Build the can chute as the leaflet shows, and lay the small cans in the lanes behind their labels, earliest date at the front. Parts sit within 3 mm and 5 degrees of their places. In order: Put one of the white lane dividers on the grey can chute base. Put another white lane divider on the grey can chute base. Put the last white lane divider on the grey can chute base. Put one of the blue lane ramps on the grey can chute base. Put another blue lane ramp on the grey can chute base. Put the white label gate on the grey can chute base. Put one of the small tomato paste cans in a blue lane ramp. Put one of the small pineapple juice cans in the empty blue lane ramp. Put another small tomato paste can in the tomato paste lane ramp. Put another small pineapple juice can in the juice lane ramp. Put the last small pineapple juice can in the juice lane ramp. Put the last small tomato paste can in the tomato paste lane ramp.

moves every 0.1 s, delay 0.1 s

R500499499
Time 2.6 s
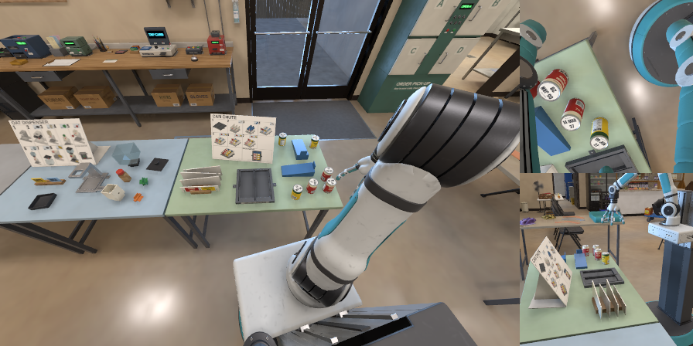C550 R608648360500600500403500475158t500410647i585472647m553573647r447573647l415472647e554531294

Ri502499499l498499499
Ri510497495l490497495
Ri519494489l481494489
Ri518494489l482494489
Ri516495489l484495489
Ri512496491l488496491
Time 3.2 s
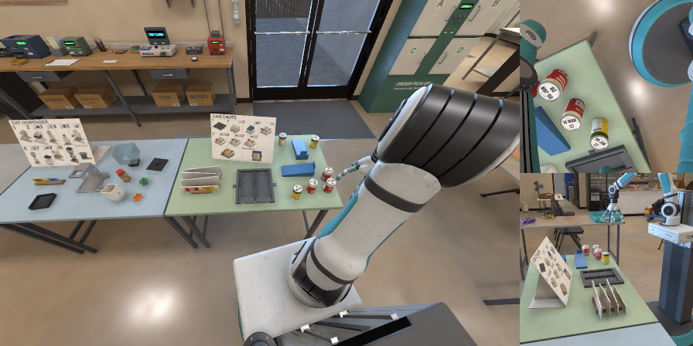C550 R608648360500600500403500475158t500410647i605466635m553573647r447573647l395466635e553531294

hold
hold
Rt500496498i502499497m499499500r501499500l498499497
Rt500501499i504499496m497495501r503495501l496499496
Rt500514504i502499497m489485505r511485505l498499497
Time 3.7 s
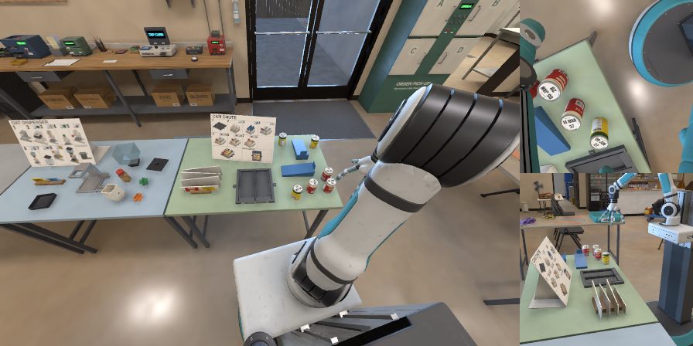C550 R608648360500600500403500475158t500408645i614463628m552571647r448571647l386463628e553531294

Rt500529508i499501501m489485505r511485505l501501501
Rt500529507i498501501m489485504r511485504l502501501
Rt500529503i497501502m489485502r511485502l503501502
Rt500529500m489485501r511485501
Rt500529497m489485500r511485500
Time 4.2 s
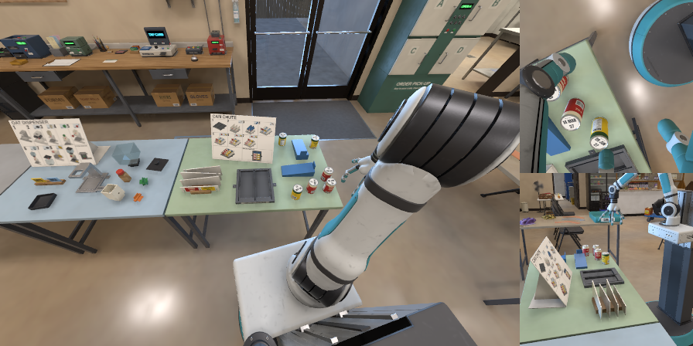C550 R608648360500600500403500475096t500451653i611464630m535548652r465548652l389464630e553531294

Rt500523496m489485499r511485499
Rt500517494m489485498r511485498
Rm489485497r511485497
Rm490486496r510486496
Rm491488496r509488496
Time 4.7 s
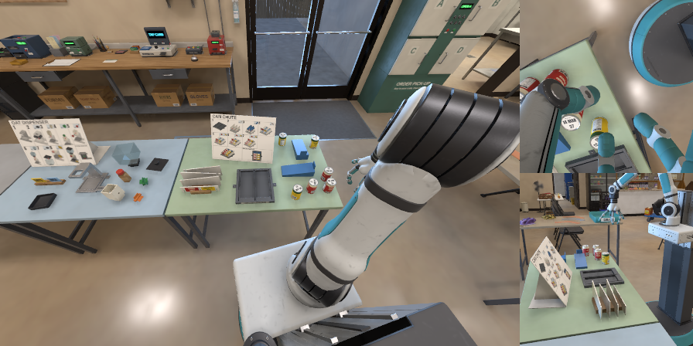C550 R608648360500600500403500475042t500477647i611464630m519526650r481526650l389464630e553531294

Rm494492497r506492497
hold
hold
hold
hold
R492496501500502500500t500501499i502499499m499499499r501499499l498499499
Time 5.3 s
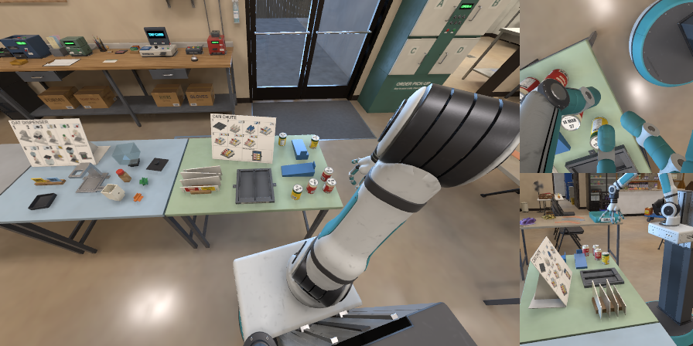C550 R608648360500600500403500475029t500477647i611464630m513518647r487518647l389464630e553531294

R482493503500505500500t500506497i501500500m497495497r503495497l499500500
R468494506500508500500t500502500i501500500m499499500r501499500l499500500
R455498509500511500500t500504499m498497499r502497499
R445502512500514500500t500510495i497501503m494493496r506493496l503501503
R439505513500516500500t500499501i501500500m500501501r500501501l499500500
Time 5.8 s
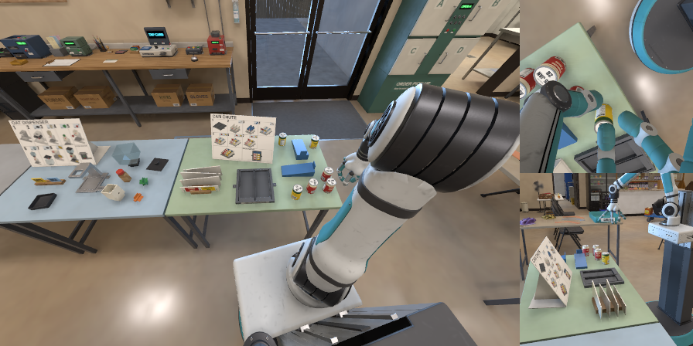C550 R589647365501600500400501491018t500484644i612464630m510514645r490514645l388464630e546529290

R436507514500517501500m502502502r498502502
R436508514501517501500
R437508514501516501500
R437509513500516501500
R437510514500517501500
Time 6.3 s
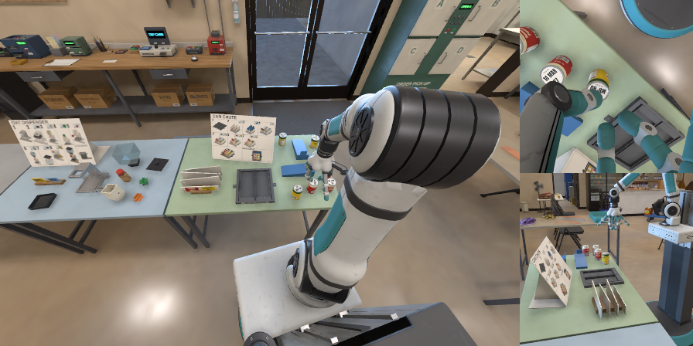C550 R555651372501600500402501522024t500480647i613464629m512516646r488516646l387464629e540529291

R437511514500517501500
R437511514500517501500
R437511514501516501500
R438512514501516501500
R438512514500516501500
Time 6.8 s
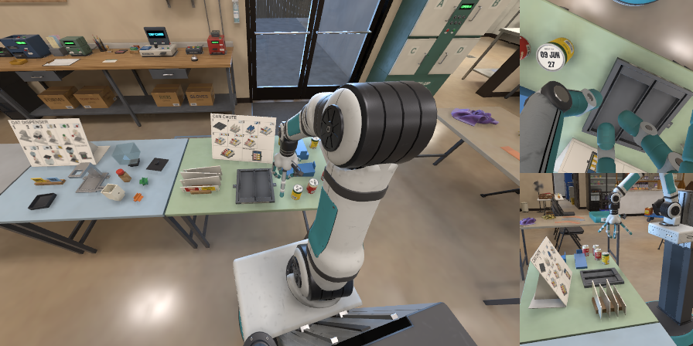C550 R521657380501600500414501551024t500480647i613464629m512516647r488516646l387464629e533532301

R438512514500517502500
R438512514500517502500
R438513514501516501500
R438513514501516501500
R438514514500516501500
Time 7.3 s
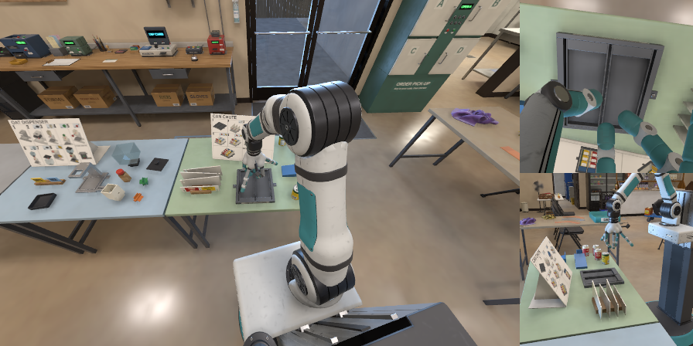C550 R488664387501600500433501574024t500480647i613464629m512516647r488516646l387464629e520539314

R438514514500517501500
R438514514500517501500
R439514514501516501500
R439515514501516501500
R439516514500516501500
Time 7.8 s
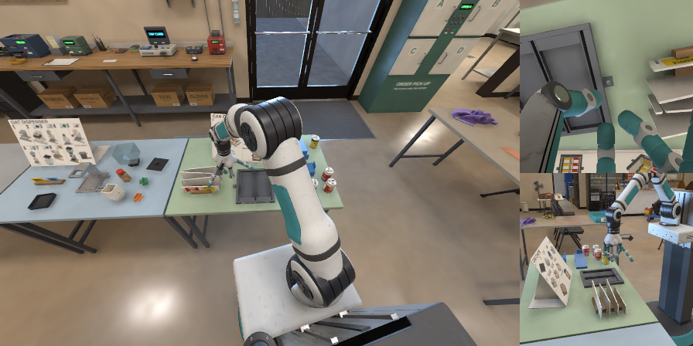C550 R454672395501600500459501591024t500480647i613464629m512516647r488516646l387464629e502553325

R439517514500516501500
R440518514501516501500
R442518513501515501500
R447519513501514501500
R457519511501512501500
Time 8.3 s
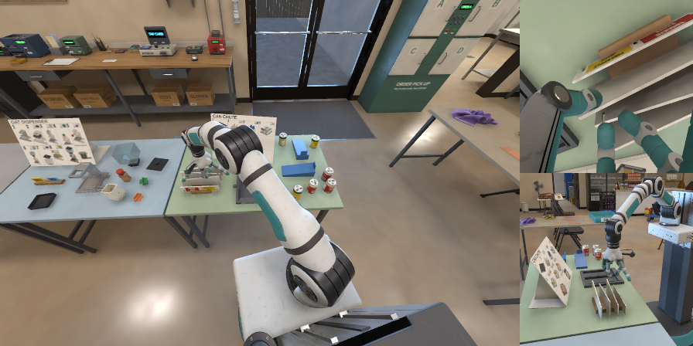C550 R423682402501600499486501599024t500480647i613464629m512516647r488516646l387464629e485578333

R468518507500509501500
R483517504500505501500
R494516502
R500509501
R502503499501500501500
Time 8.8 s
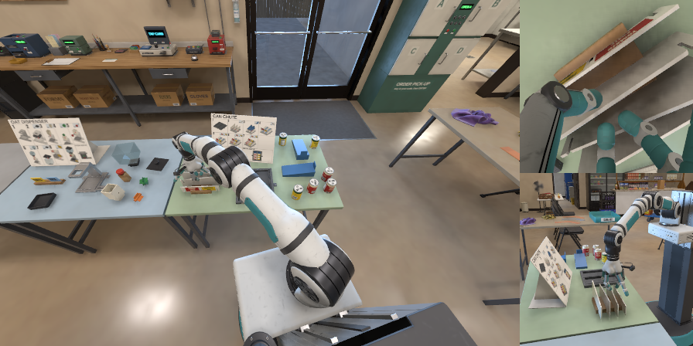C550 R413691404501600499495501600024t500480647i613464629m512516647r488516646l387464629e479593335

R502499499
hold
hold
hold
R502498499
hold
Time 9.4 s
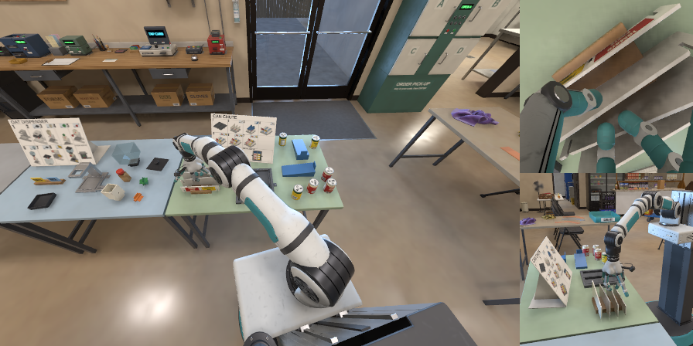C550 R414691404500600500495500600024t500480647i613464629m512516647r488516646l387464629e480592335

R502498500
hold
hold
hold
R503501500t500504500m498498500r502498500
R505505502500501500500t500505500m497496500r503496500
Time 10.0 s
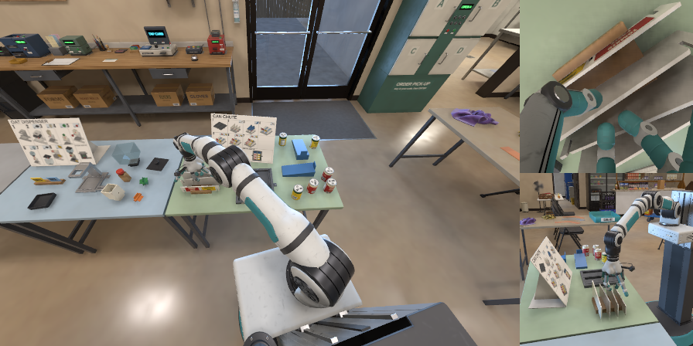C550 R414691405500600500495500600024t500480647i613464629m512516647r488516647l387464629e480592335

R504511502t500505500m497496500r503496500
R502514500t500505500m497496500r503496500
R501512499t500505500m497496500r503496500
R502508499t500505500m497496500r503496500
R502503499t500505500m496496500r504496500
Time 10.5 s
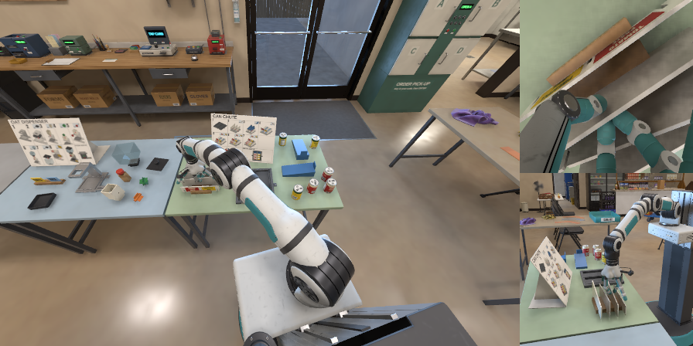C550 R415697405500600500496500600008t500489647i613464629m508510647r492510647l387464629e479596336

Rt500505500m496495500r504495500
Rt500501500m496495501r503496500
R501499499t500508495i498500502m495493495r505493495l502500502
Rt500516489i494501505m491488489r509488489l506501505
Rt500523484m488484484r513484485
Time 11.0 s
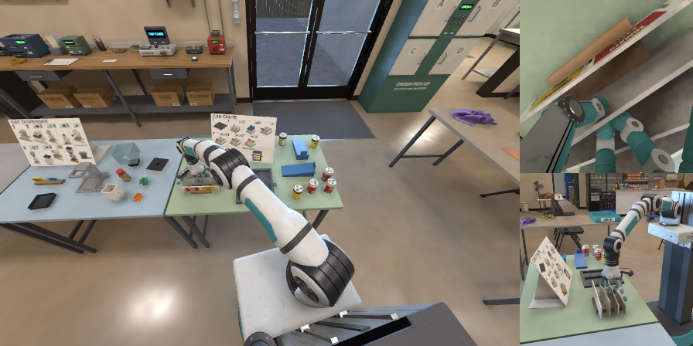C550 R415698405500600500496500600003t500491647i611464630m506507648r494507647l389464630e479596336

Rt500521485i494502505m488485486l506502505
Rt500521486i494502505m488484487l506502505
Ri494502505l506502505
Ri494502505r512483487l506502505
Ri494502504l506502504
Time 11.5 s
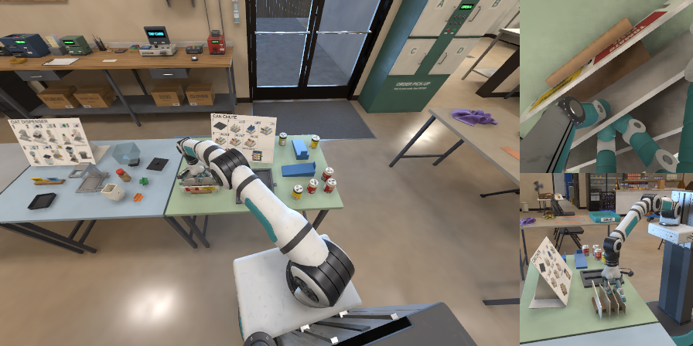C550 R415698405500600500496500600002t500493646i603466638m506508647r494508647l397466638e479596336

R501497499
hold
Ri497501502l503501502
Ri496502503l504502503
hold
R501494499t500521485i498501501l502501501
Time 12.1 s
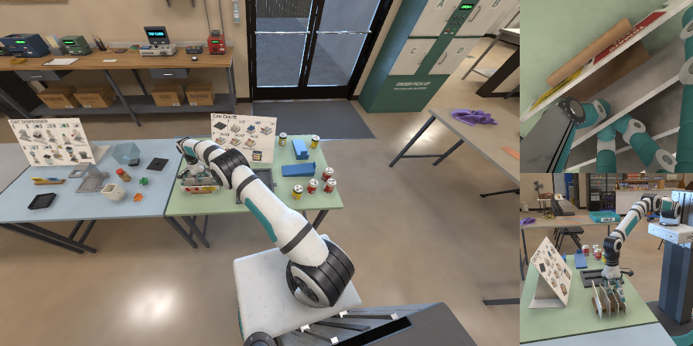C550 R415698405500600500496500600002t500493646i596469643m506508647r494508647l404469643e479596336

R501486499i501500499l499500499
R501476499
R502467499i499500500l501500500
R506465499500498500500
R512470499500495500500i497501502m488485488l503501501
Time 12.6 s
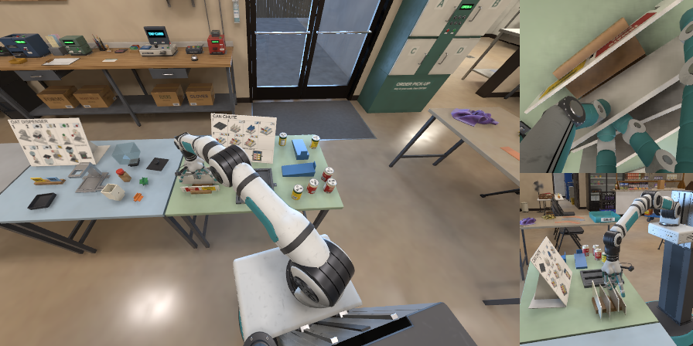C550 R415689405500600500496500600002t500493646i595469643m506508647r494508647l405469643e480590335

R525478500500490500500i497501501l503501501
R540483501501483500500i497501501r512483486l504501502
R553487502501477500500
R561490502501474500500i498500501
R564493502500473499500
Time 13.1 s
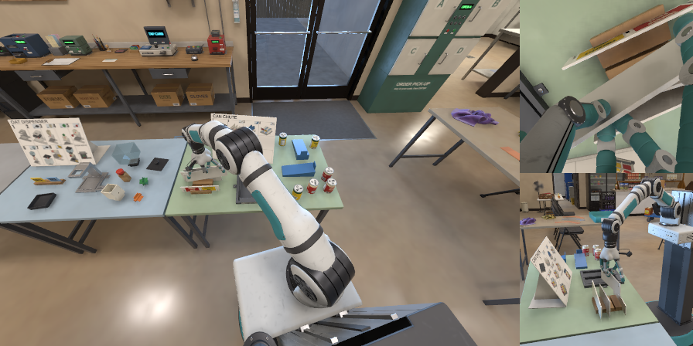C550 R434678406500600501467499594002t500493646i590471645m506508647r494508647l410471645e493568333

R564495501500472499500
R564497501501472499500
R564498502501472499500
R564500502500472499500
R564502502500472499500
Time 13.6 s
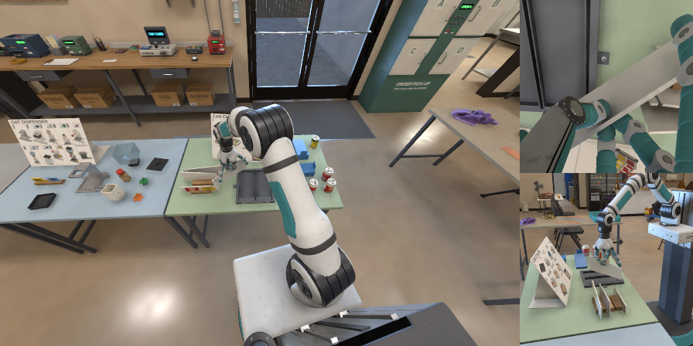C550 R467677407499600503425498566002t500493646i589471645m506508647r494508647l411471645e509555331

R564503502501472499500
R564504501501472498500
R563506501501472498500
R560508502501473499500m489485489
R553511501501477499500
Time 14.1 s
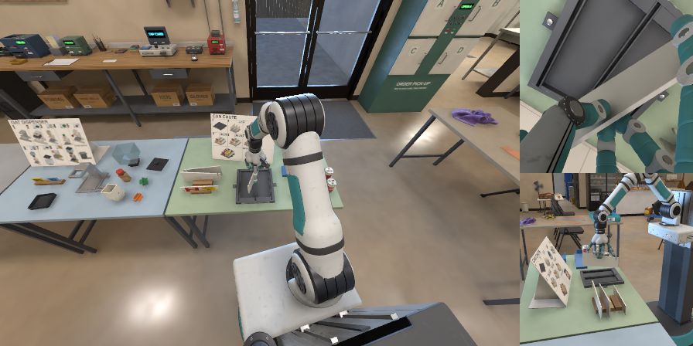C550 R501680408499600504402499520002t500493646i589471645m506508647r494508647l411471645e523551331

R542514501501482499500
R527516500500488499500
R512517500500494499500
R503513500
hold
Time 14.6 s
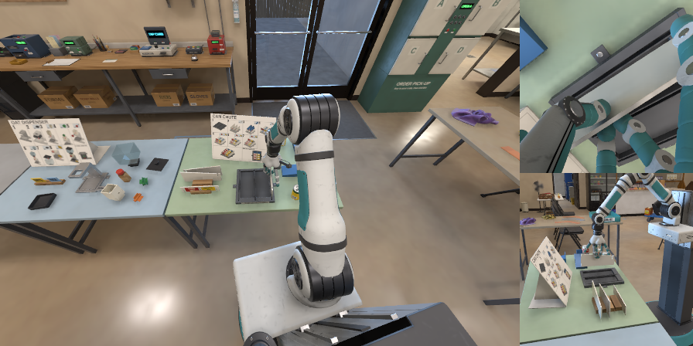C550 R516688409499600504400500495002t500493646i589471645m506508647r494508647l411471645e528554335

hold
hold
R501500499
R501503500501500501500t500522484m489486489
R501504500502500501500
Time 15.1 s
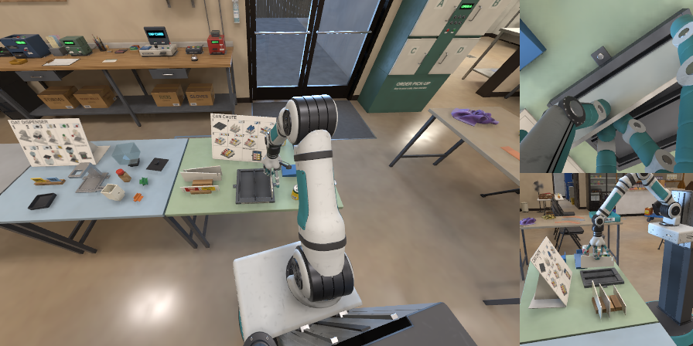C550 R516689409500600504400500496002t500493646i589471645m506508647r494508647l411471645e528554336

R501504499502500501500
R501504499
R501505500501499501500
R501505500
R501505499500500501500
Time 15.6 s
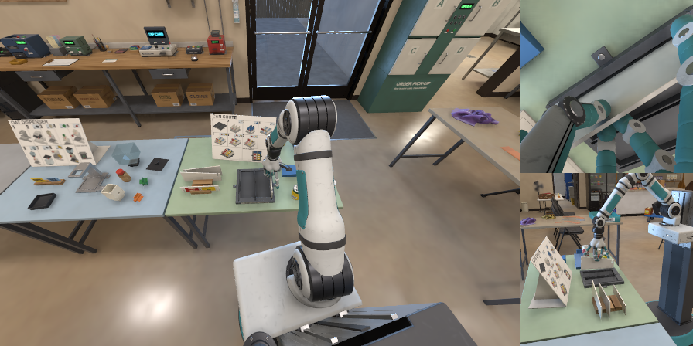C550 R516692409498600507400498495002t500493646i589471645m506508647r494508647l411471645e528555337

R501505499
R501504498
R501501496
R501499494
R501499494
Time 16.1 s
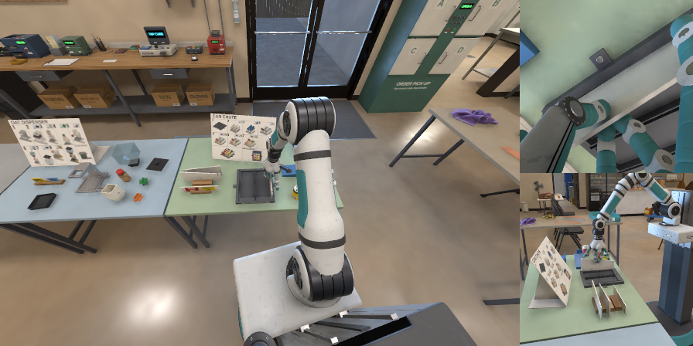C550 R516695409497600507400498495002t500493646i589471645m506508647r494508647l411471645e528556337

R501501497499500500500
R500502500498500500500
R500503501497500500500
R501502501497500500500
R501502502
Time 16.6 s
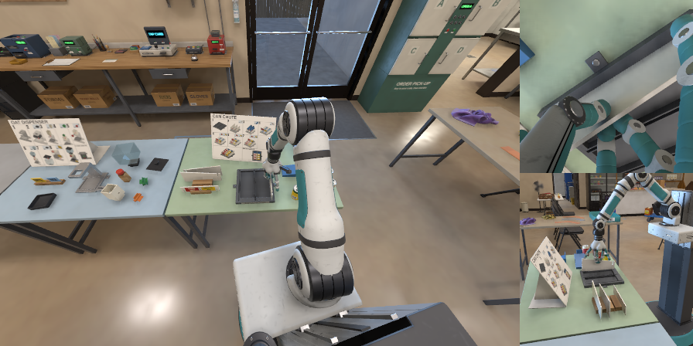C550 R516696408497600504400498495002t500493646i589471645m506508647r494508647l411471645e528557338

R501503502
R501504501
R501503500
Rt501522484m489487490
hold
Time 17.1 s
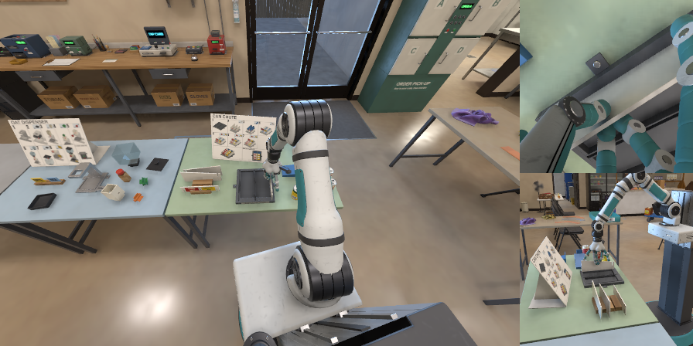C550 R516698409497600503400497495002t500493646i589471645m506508647r494508647l411471645e528559340

hold
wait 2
R500499499
R500500499
hold
hold
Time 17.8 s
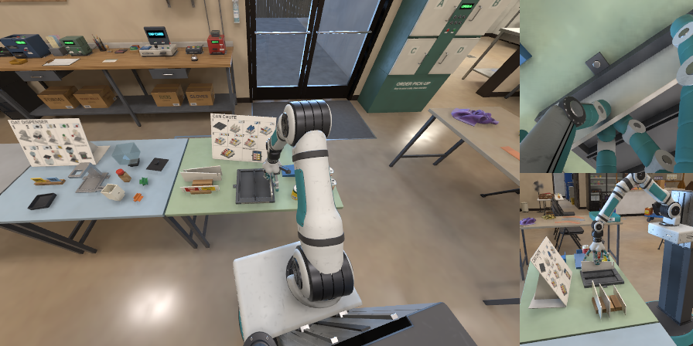C550 R516698409497600503400497495003t500493646i589471645m506509648r494509647l411471645e528559340

R501500499t501516489m493491493r509487490
Rt500505497m498497498r503496497
Rt500499500m500501500r500501500
hold
Rt500499500m500500499r500500499
Rm500500499r500500499
Rt500497499m502502499r498502499
Rt500492500i509497495m503504500r497504500l491497495
Rt500488500i513496492m505506500r495506500l487496492
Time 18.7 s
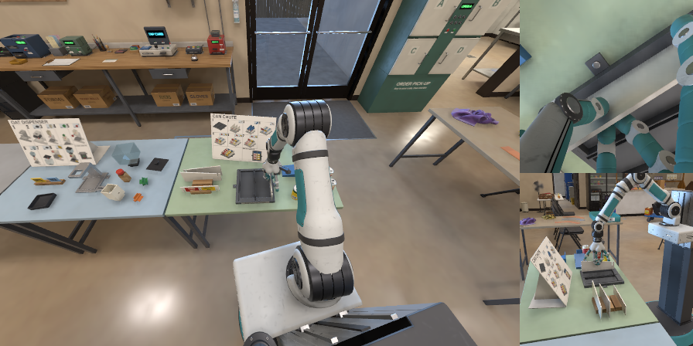C550 R516699409497600503400497495011t500488646i590470645m508512647r492512647l410470645e528559340

Rt500491501i513496492m504505500r496505500l485495491
Ri513496491r498503500l486496490
Rt500499500i510497492l489497491
Ri509497493l493498494
R500498499i506498495l495498496
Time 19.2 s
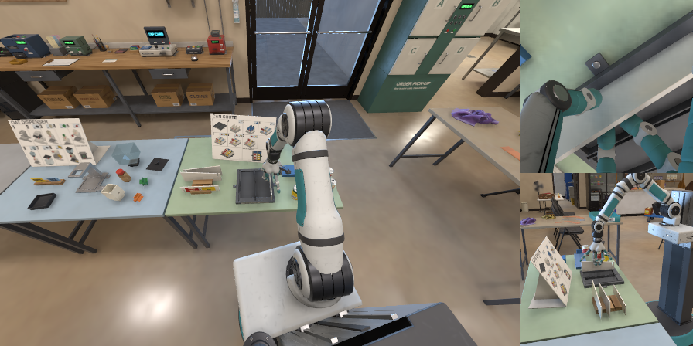C550 R516699409497600503400497495025t500479646i609464632m512517647r488516647l390465632e528559340

R500491499
R501481499i501500499
R501470500
R501465499
R501469499
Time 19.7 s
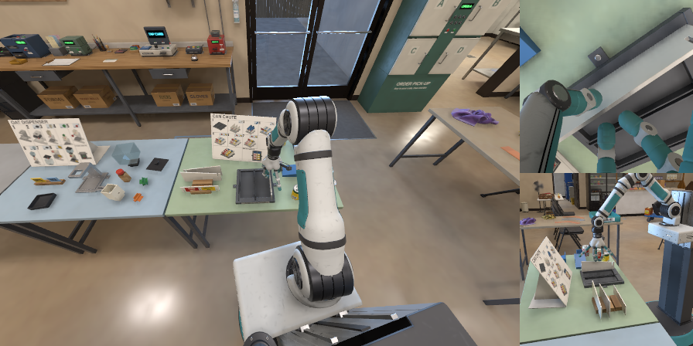C550 R516687409497600503400497495025t500479646i612463629m512517647r488516647l387463629e529553335

R501477499
R501488500
hold
R500499500
hold
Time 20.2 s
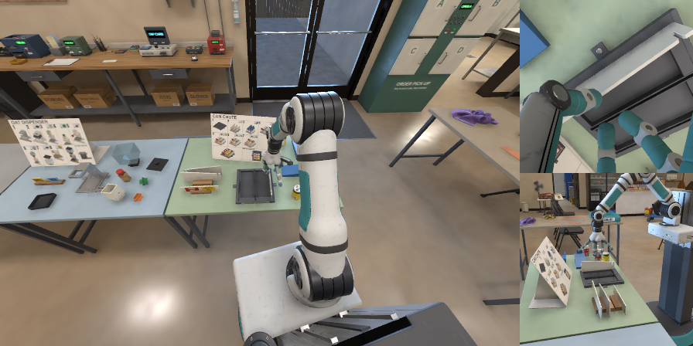C550 R516682409497600503400497495025t500479646i612463629m512517647r488516647l387463629e529550332

hold
R501499499
B503503496
B511511483
B523522467
B533531455
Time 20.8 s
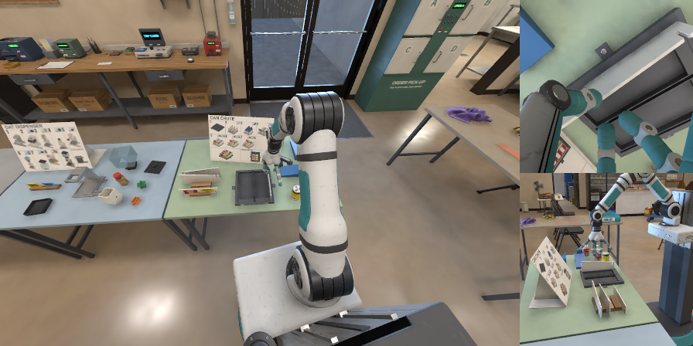C550 R515681409497600503400497495025t500479646i612463629m512517647r488516647l387463629e527551333

B537535449
B536533450
B529526459
B518516474
hold
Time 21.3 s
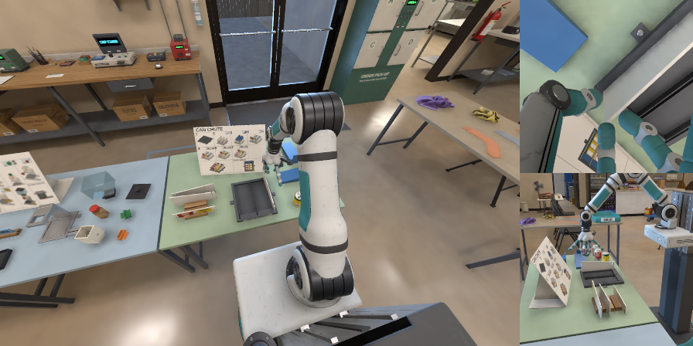C550 R517682408498600502400498495025t500479646i612463629m512517647r488516647l387463629e531550331

hold
hold
hold
hold
hold
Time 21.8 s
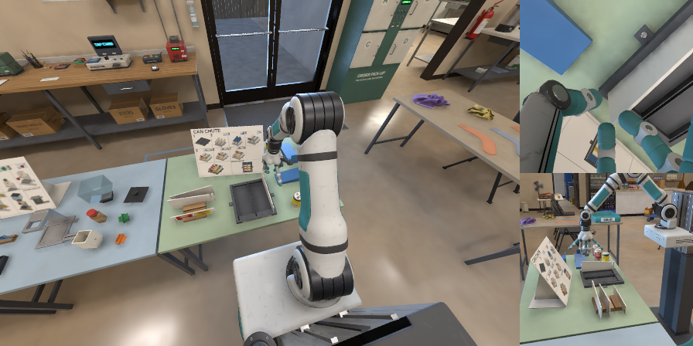C550 R516682409497600503400497495025t500479646i612463629m512517647r488516647l387463629e529550332

hold
hold
R495494497500502500500
R487489495500505500500
R474487491500510500500
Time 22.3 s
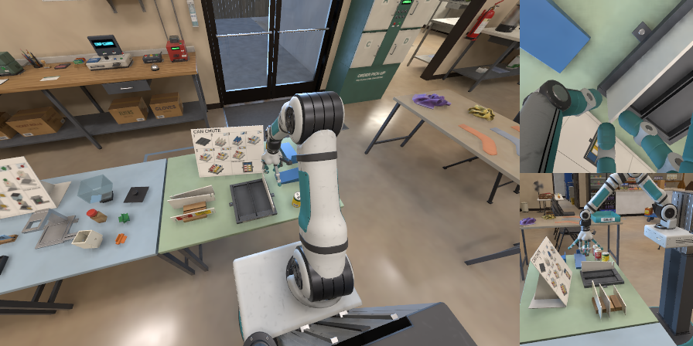C550 R513679408498600503400498498025t500479646i612463629m512517647r488516647l387463629e528549331

R461489486499514500500
R449491482499518500500
R443494480499520500500
R441497479499522500500
R441498480499522501500
